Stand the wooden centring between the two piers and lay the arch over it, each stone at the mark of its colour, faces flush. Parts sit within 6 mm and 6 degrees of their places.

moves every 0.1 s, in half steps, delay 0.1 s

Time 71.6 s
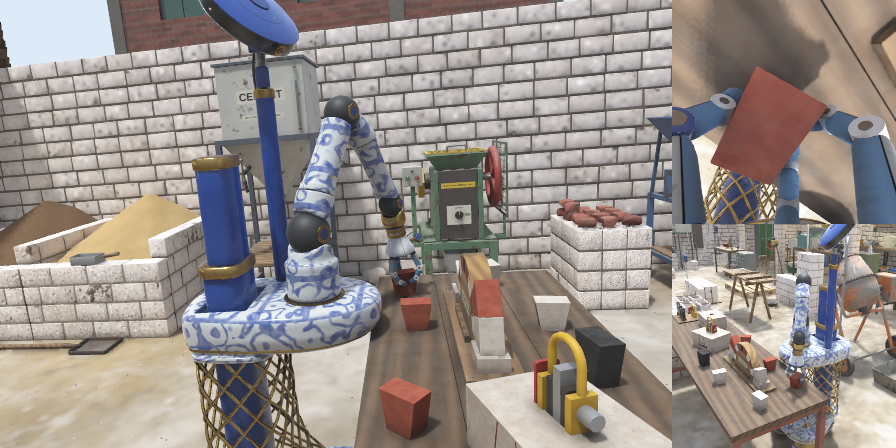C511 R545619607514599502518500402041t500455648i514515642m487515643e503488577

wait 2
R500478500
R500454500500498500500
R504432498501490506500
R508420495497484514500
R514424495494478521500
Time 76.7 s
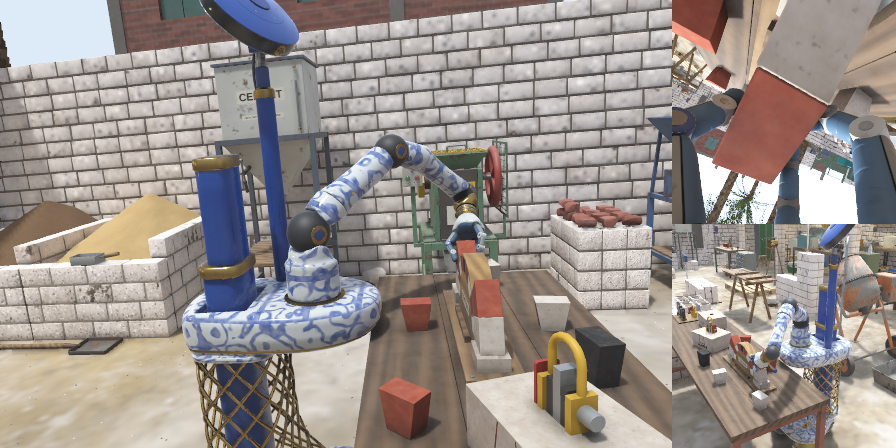C511 R588594573486561422599501483041t500455647i514515642m487515643e536516585

Rt500471497i510505498m490505498
Rt500469495i508505497m491505497
Rt500474494i508507497m492507497
Rt500499500i517508502m483508502
Rt500511503i514504505m485504505
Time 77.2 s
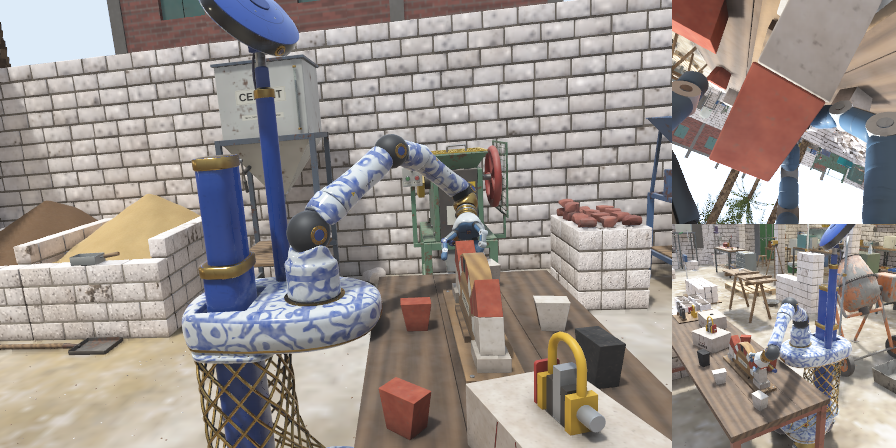C511 R588594573486561422599501483076t500423643i523520639m478520640e536516585

Rt500515504i509500505m489500505
Ri504499504m494499504
Rm498499502
Rt500502500i502500502
Ri501499501
hold
R500498504
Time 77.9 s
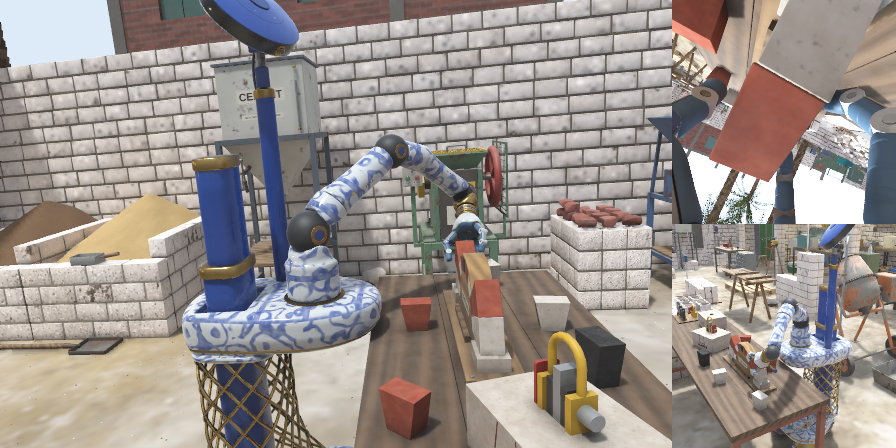C511 R588594573486561422599501483083t500439647i538522646m463522646e536516585

R506482522502500500500
R512466541506500499500
R519466550518496496500
R525474550530494495500
R530482543536494495500
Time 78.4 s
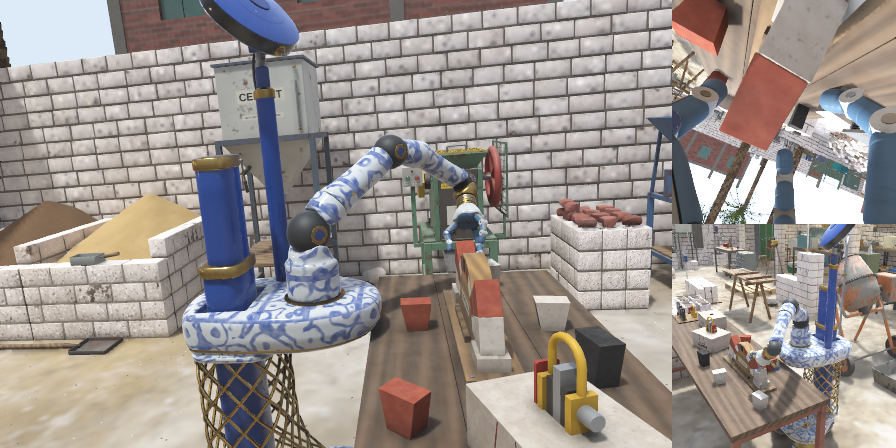C511 R591588581488568427599501485083t500439647i537521646m463522646e535516585

R530492537538492495500
R532498537540492494500
R531500535540492494500
R533504533540494496500
R533506533542492496500
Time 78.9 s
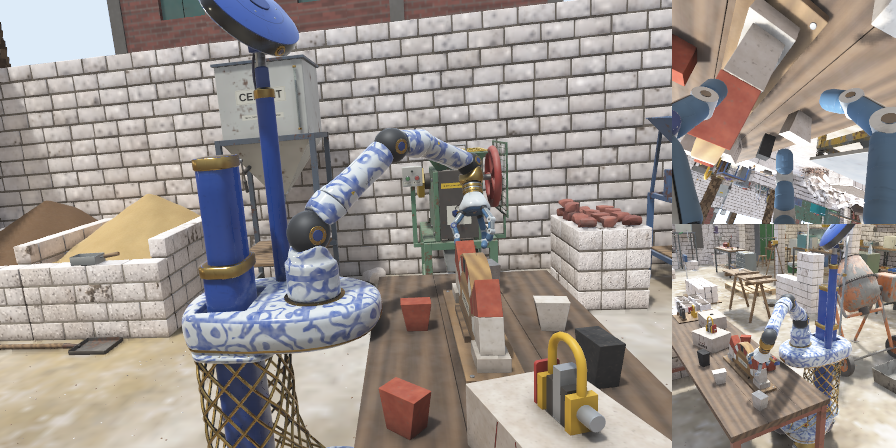C511 R598587591495587450600501491082t500439647i537521646m463522646e536512580

R535508531540492496500
R535510531540494498500
R535512531540494498500
R535514531540492498500
R533516529540492498500
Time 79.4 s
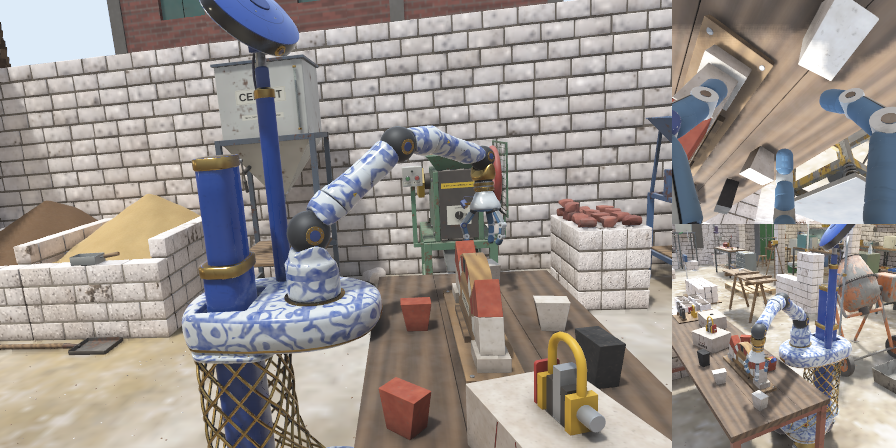C511 R609590602500599487600500498082t500439647i537521646m463522646e539511571

R535520529542494500500
R535524529542494500500
R533530531538494500500
R525538528528494501500
R514540521516496501500
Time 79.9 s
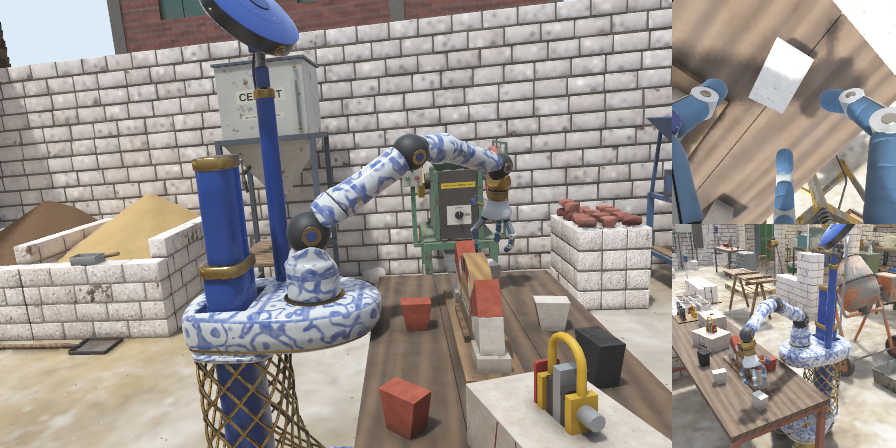C511 R617596611499598521600500504082t500439647i537521647m463522646e546517562

R505528512
hold
hold
hold
R500524502500502500500
R501548508
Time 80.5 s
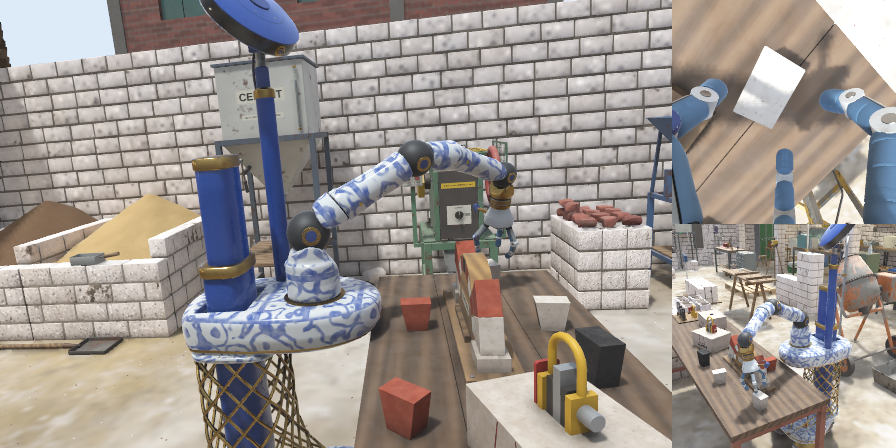C511 R619601613499597525600500505082t500439647i537521647m463522646e549521561

R501564512
R501564512
R499556508
R499544508502500500500
R498524504
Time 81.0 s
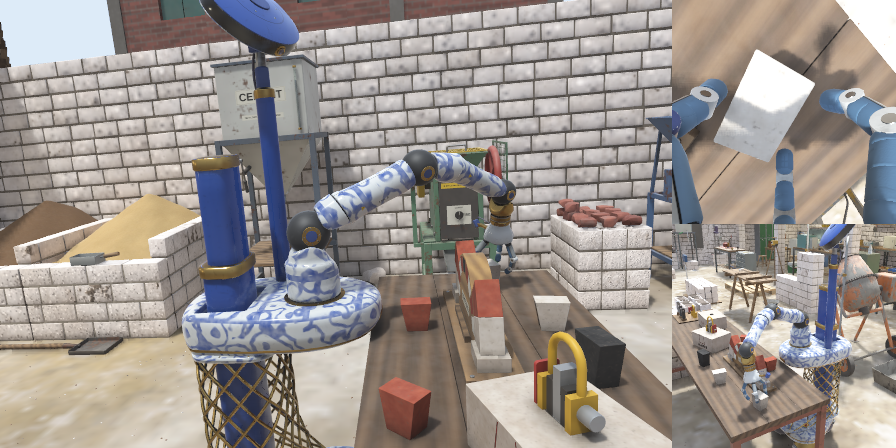C511 R619615615499597525600500504082t500439647i537521647m463522646e551528564

hold
R500500500
hold
Rt500513500i490495500m509494501
Rt500520500i491495504m508494504
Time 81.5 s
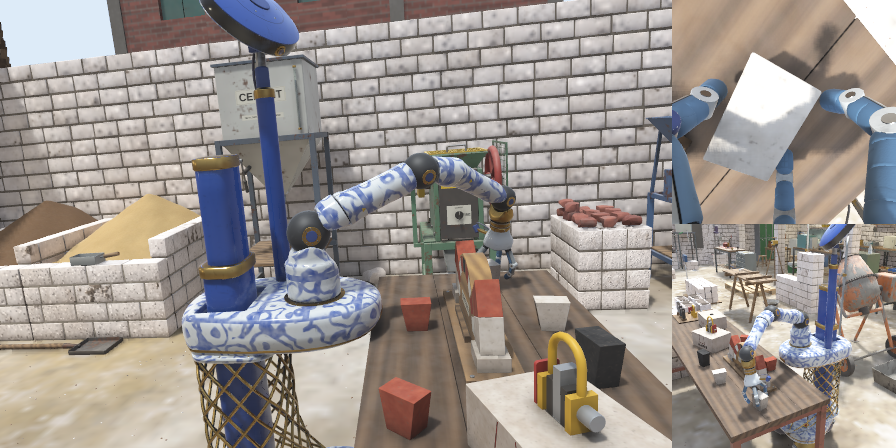C511 R619619616499597526600500504082t500439647i537521647m463522646e552530564

Ri481489495m518489495
Rt500508499i480488493m520488493
Rt500514498i480489492m520489492
Rt500520497i483488490m518488490
Rt500527495i484486489m516486489
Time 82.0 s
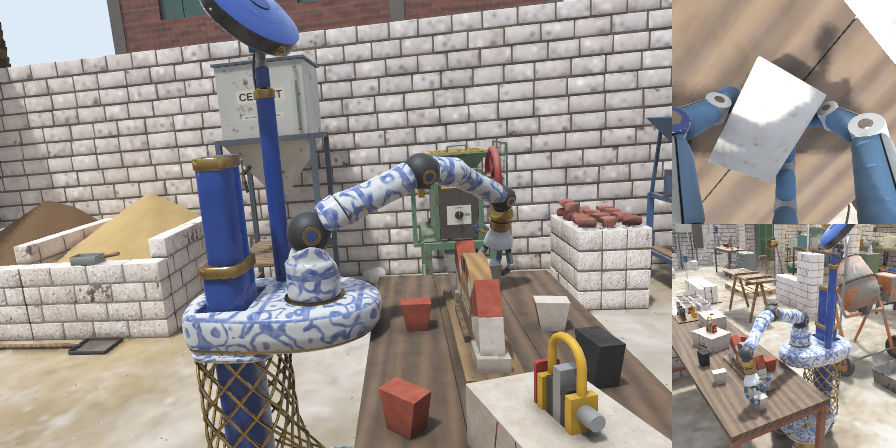C511 R619619616499597526600500504043t500452647i515513643m485513643e552530564

Ri487482488m513483488
Ri490479488m511479488
Ri490478488m510478488
Rm509479488
hold
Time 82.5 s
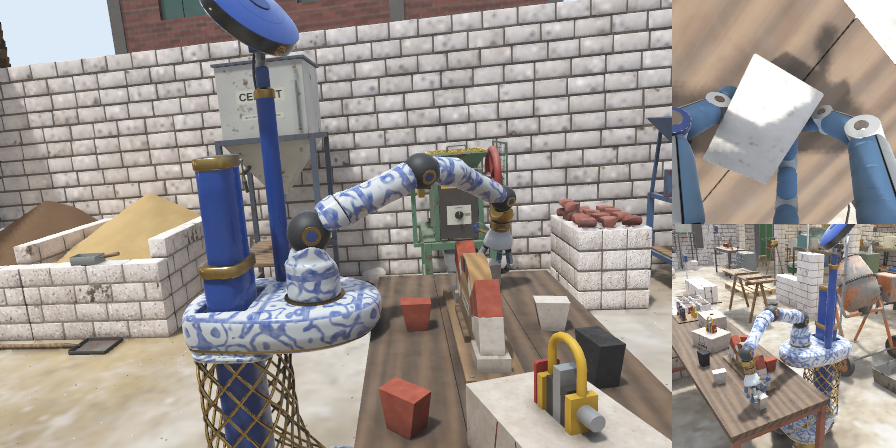C511 R619619616499597526600500504037t500450647i511510641m489510641e552530564

hold
R498476500
R498452500
R500426500
R500408498498500500500
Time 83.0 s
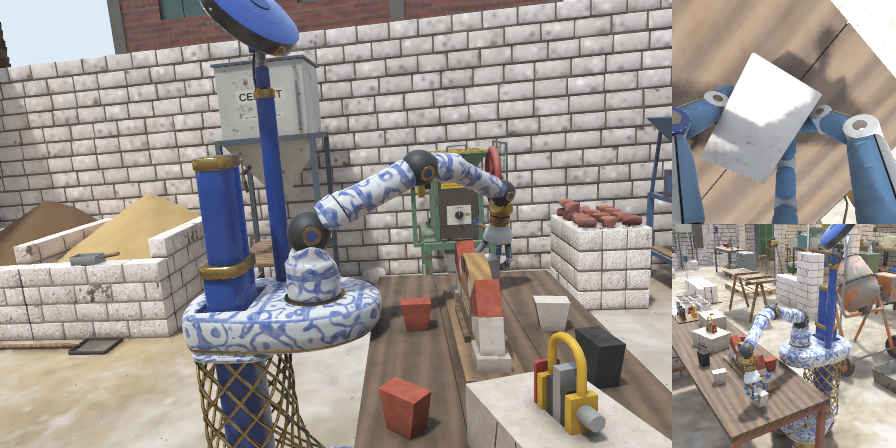C511 R619613616499597526600500505037t500449648i511509641m489509641e551527564

R500396498494502501500
R498388498490504501500
R495386494482504500500
R493386491478504500500
R488388483476506500500
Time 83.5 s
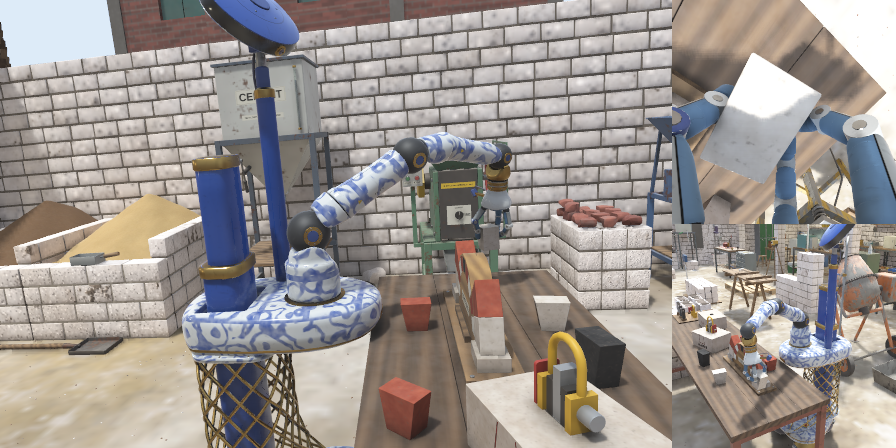C511 R618585615500599517600500502037t500449648i511509641m489509641e546519567

R483394473474506500500
R471406452474506500500
R460428435474508502500
R450448416474508502500e459430466
R448468410474506502500e450426458
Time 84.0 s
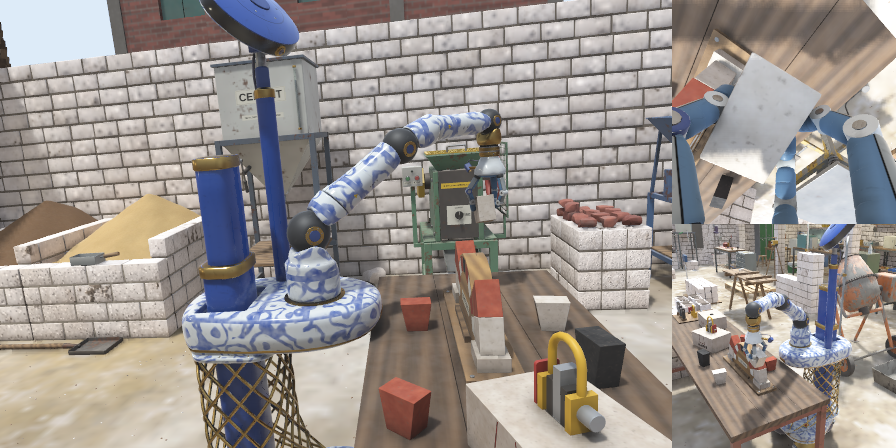C511 R611562603500600495600500496037t500449648i511509641m489509641e540513571

R445484405474506502500
R445492403474506504500
R445496403474506504500
R445500403474506504500
R445506407474508504500
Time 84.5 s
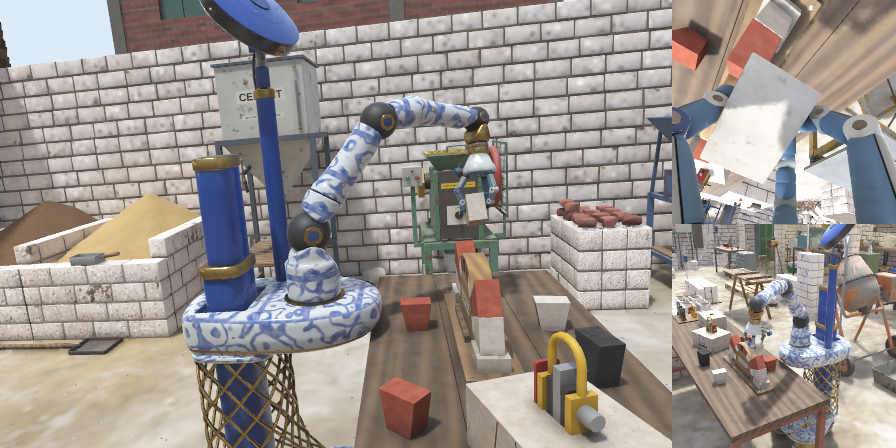C511 R597560578498596473600500491037t500449648i511509641m489509640e526495561

R448518414476506504500
R464542439482504504500
R481562466488504503500
R493562487
R497548494
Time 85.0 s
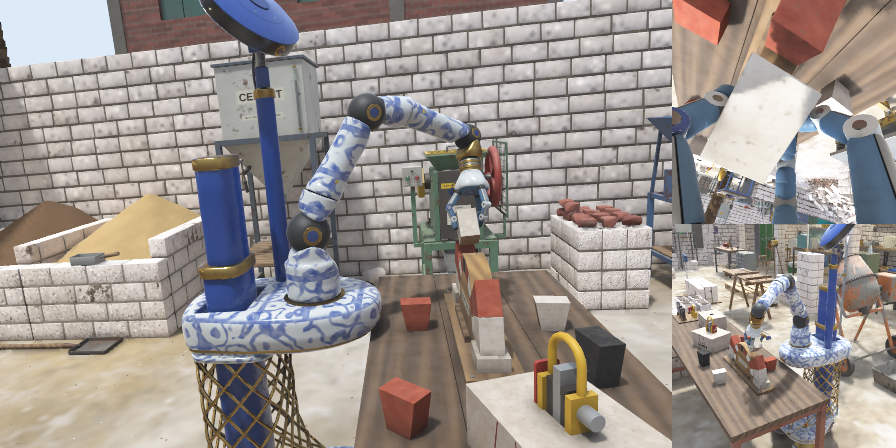C511 R588570562494591458599500487037t500449648i511509641m489509640e519489558

R498524498
hold
hold
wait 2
R500504502500498502500
R502512502498498504500
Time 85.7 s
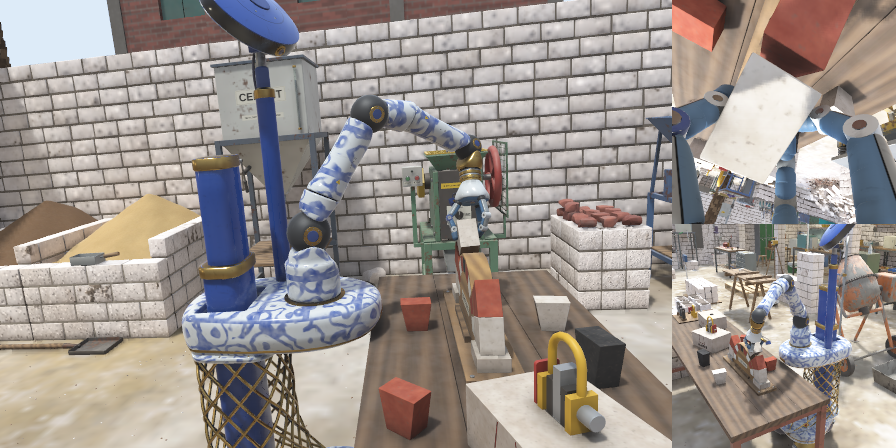C511 R587575561494591458599501487037t500449648i511509641m489509640e521490558

R502518500
R502518500500500502500
R500514500
R500512500
hold
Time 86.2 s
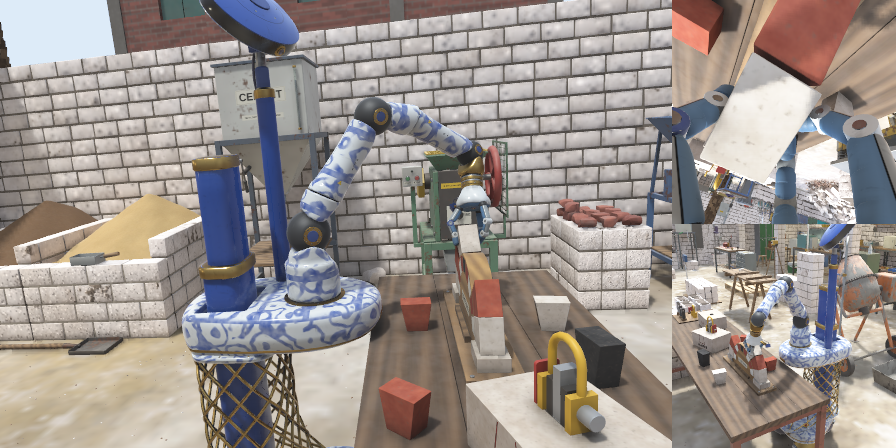C511 R588579561493590458599502487037t500449648i511509641m489509640e523492559

R498500500
hold
hold
Rt500505500i502497497m498497497
Rt500477498i509505498m491505498
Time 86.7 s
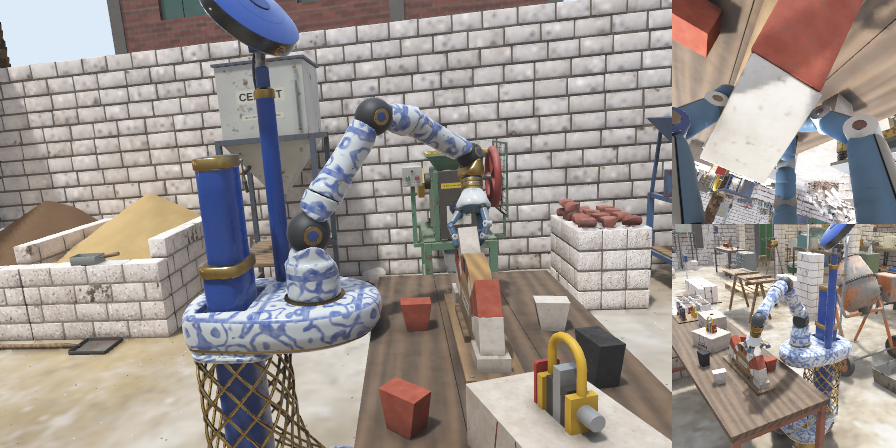C511 R588580561493590458599502487037t500449648i511509641m489509640e523492559

Rt500471495i509504498m491504498
Rt500469492i509504497m491504497
R500502498t500496499i512507500m488507500
Rt500512503i514508502m486509502
Rt500517504i517509505m485508505
